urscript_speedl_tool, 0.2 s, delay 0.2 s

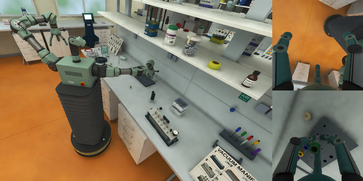R 311 910 1392, 26 94 20, -71 33 -63, 13, tips 0 -14 146, 13 7 146, -13 7 146. L -754 537 1303, 0 100 0, 100 0 -8, 142, tips 0 82 147, 71 -41 147, -71 -41 147. Base. Camera 1903, 7 64 76, 99 -11 0

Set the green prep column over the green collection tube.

speedl(in_tool([0.206, 0.088, -0.092, -0.19, 0.08, 1.18]), a=5) # right
rq_move(254) # right
set_thumb([0.000, 0.000, 0.000]) # right
set_index([0.000, 0.000, 0.000]) # right
set_middle([0.000, 0.000, 0.000]) # right
speedl(in_tool([-0.002, 0.001, -0.001, 0.00, 0.00, 0.00]), a=5) # left
rq_move(0) # left
set_thumb([0.000, 0.000, 0.000]) # left
set_index([0.000, 0.000, 0.000]) # left
set_middle([0.000, 0.000, 0.000]) # left
set_base([0.000, 0.000, 0.00])
